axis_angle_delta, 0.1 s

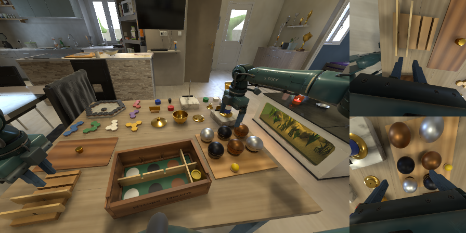R 560 -326 151, 0 0 -100, -99 -12 0, 110. L 344 345 141, 0 -1 -100, 100 -9 0, 26. Base. Camera 117 -10 485, 82 -9 -57, -11 -99 0

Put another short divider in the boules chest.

right position: 0.0 0.0 -0.1; rotation: -0.31 0.36 0.88 0.1
left position: -0.5 3.4 -1.7; rotation: 0.09 0.05 1.00 6.2
base: 0.0 0.0 0.0
